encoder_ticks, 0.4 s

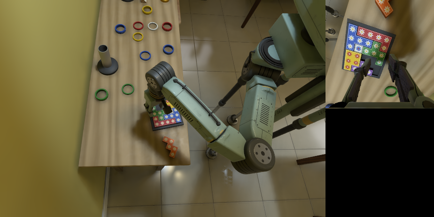R joints -71 95 78 120 -100 -98 15, 632 77 66, 0 0 -100, 90 43 0, 46. Torso joints 603. Base. Camera 699 395 809, -12 -39 -91, -99 9 9
1242,3124,2938,3409,911,937,2214,46,603,0,0,2048

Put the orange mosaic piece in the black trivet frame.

1159,3141,2939,3419,897,949,1891,64,605,0,0,2048
